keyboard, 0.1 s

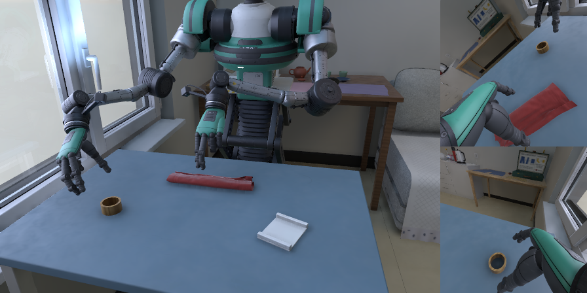R -336 389 739, 45 88 -15, -31 -1 -95, 96, tips 15 -9 124, 23 102 125, 6 103 126, -10 40 66, -22 39 60. L -51 393 866, 1 100 1, 29 -1 96, 96, tips 15 10 124, 24 -99 126, 6 -105 125, -10 -40 66, -21 -39 59. Base. Camera 478, -1 39 92, 100 3 0

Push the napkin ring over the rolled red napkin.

R> d2 f4 x6 thumb 0 5 2 index 0 -3 0 middle 0 -2 0 little 1 0 -2 L> a6 f2 w1 x5 thumb 0 -3 1 index 0 -2 -1 middle 0 -3 0
